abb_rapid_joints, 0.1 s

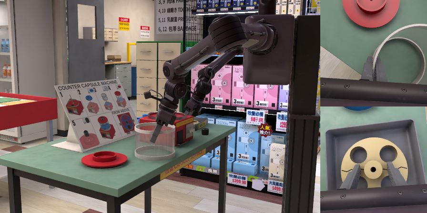R joints 86 70 -123 119 -36 -41 -45, 449 -303 39, 48 -11 -87, -21 -98 0, 55. L joints 99 76 -123 121 -53 -30 -37, 440 334 86, 38 11 -92, 27 -96 0, 4. Torso joints 719. Base. Camera 66 1577 420, 27 -95 -16, -96 -27 1
T_ROB_R: MoveAbsJ [85.5,70.2,-122.6,118.6,-35.6,-41.3,-45.4], vmax, fine, tool0;
T_ROB_R: g_MoveTo 55.4;
T_ROB_L: MoveAbsJ [98.7,75.8,-123.5,121.1,-53.0,-30.3,-36.7], vmax, fine, tool0;
T_ROB_L: g_MoveTo 4.3;
Set_torso [719.1];
Set_base [0.0,0.0,0.0];

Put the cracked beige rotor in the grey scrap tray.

T_ROB_R: MoveAbsJ [85.7,70.2,-122.4,118.8,-36.1,-41.3,-45.1], vmax, fine, tool0;
T_ROB_R: g_MoveTo 55.3;
T_ROB_L: MoveAbsJ [98.6,75.8,-123.5,121.0,-52.8,-30.3,-36.8], vmax, fine, tool0;
T_ROB_L: g_MoveTo 0.0;
Set_base [0.0,0.1,0.0];
